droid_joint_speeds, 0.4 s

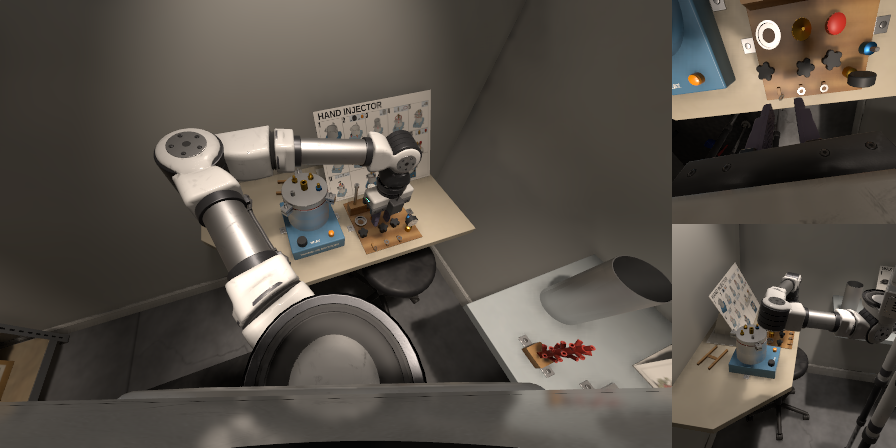R joints -42 100 92 125 83 83 75, 611 -133 118, 0 1 -100, 39 -92 -1, 27. Torso joints 647. Base. Head -1 55. Camera 242 -1 624, 57 -1 -82, -2 -100 0

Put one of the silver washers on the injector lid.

[0.26, -0.16, 0.30, -0.04, 0.29, -0.15, 0.01, 0.76, 0.000, 0.000, 0.000, 0.000, 0.00, 0.00]
